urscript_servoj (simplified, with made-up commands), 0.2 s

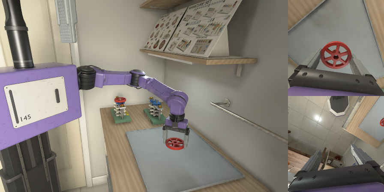R joints 157 -1 16 49 48 -140 67, 509 -167 581, 0 0 -100, 0 100 0, 94. L joints 75 70 97 97 53 99 -86, 506 384 117, 1 0 -100, -99 -13 -1, 88. Torso joints 833. Base. Camera 764 -285 572, -52 80 -30, 84 55 1
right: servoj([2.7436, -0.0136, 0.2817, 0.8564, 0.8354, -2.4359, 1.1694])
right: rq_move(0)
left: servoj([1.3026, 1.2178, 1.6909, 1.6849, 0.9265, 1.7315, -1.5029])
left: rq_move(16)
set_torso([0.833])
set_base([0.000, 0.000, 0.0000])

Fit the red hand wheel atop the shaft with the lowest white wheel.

right: servoj([2.7448, -0.0129, 0.2813, 0.8580, 0.8336, -2.4340, 1.1674])
left: servoj([1.3119, 1.4203, 1.6878, 1.7879, 0.9657, 1.7389, -1.5090])
left: rq_move(43)
set_base([0.000, 0.000, 0.0001])
